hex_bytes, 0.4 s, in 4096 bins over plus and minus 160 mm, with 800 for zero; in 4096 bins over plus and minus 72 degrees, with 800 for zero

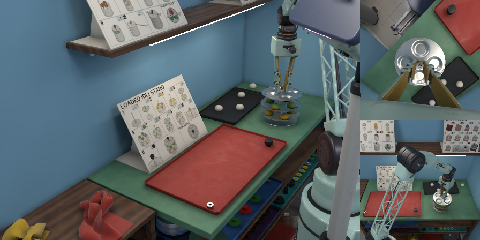R 472 721 1838, 0 100 -1, -100 0 -5, 25. Camera 1715, -1 43 90, 100 2 0

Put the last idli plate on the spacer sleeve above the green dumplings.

7FC802840800800800FFF
